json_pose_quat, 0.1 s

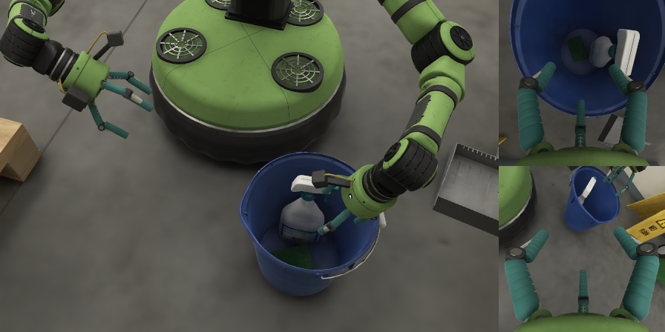R 470 -68 421, -8 80 -60, 33 59 74, 101. L 504 331 294, -1 -35 -94, -79 -57 22, 87. Camera 946 279 1083, -53 -15 -84, -29 96 1
{"right": {"position": [0.470, -0.068, 0.421], "rotation": [0.110, -0.131, -0.884, -0.435], "gripper": 0.101}, "left": {"position": [0.504, 0.331, 0.294], "rotation": [0.161, 0.883, -0.435, 0.073], "gripper": 0.087}}

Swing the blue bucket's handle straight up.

{"right": {"rotation": [0.109, -0.131, -0.884, -0.435]}, "left": {"position": [0.486, 0.363, 0.308], "rotation": [0.161, 0.842, -0.492, 0.149]}}
